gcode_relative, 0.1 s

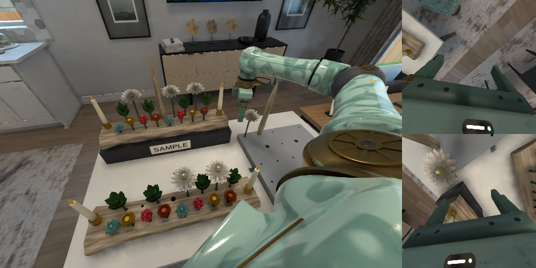R 392 -555 205, 0 1 -100, -64 77 1, 98. L 326 424 309, 0 0 -100, 0 100 0, 110. Base. Head -43 44. Camera 106 -56 605, 52 -49 -70, -68 -73 0

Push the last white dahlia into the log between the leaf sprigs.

T1 G91 G1 X-4.8 Y-22.0 Z1.6
